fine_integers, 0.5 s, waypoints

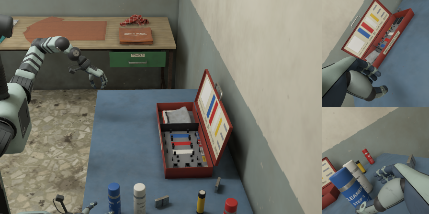R 473 -396 85, 64 75 -13, 76 -65 0, 70, tips 13 -2 105, 18 81 106, 3 80 105, -11 81 102. L 426 298 225, 9 -2 -100, -98 17 -9, 23, tips 13 -21 104, 18 -57 105, 3 -57 105, -11 -57 103. Base. Camera 573 -1405 1132, 9 85 -52, 100 -8 3
47320,-39608,8537,-18379,-8419,-16047,7007,1267,-217,10451,1767,8054,10563,306,8045,10550,-1059,8114,10220,42570,29821,22471,-19791,23604,-1107,2286,1255,-2147,10416,1754,-5670,10528,337,-5716,10526,-1073,-5749,10259,0,0,0

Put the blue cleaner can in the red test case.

51368,-34530,7542,-18327,-8288,-16021,6987,1276,-234,10451,1763,8073,10560,310,8064,10550,-1055,8109,10215,42549,29775,22498,-19793,23604,-1107,2293,1251,-2157,10416,1771,-5746,10537,334,-5710,10529,-1071,-5755,10256,16,27,1
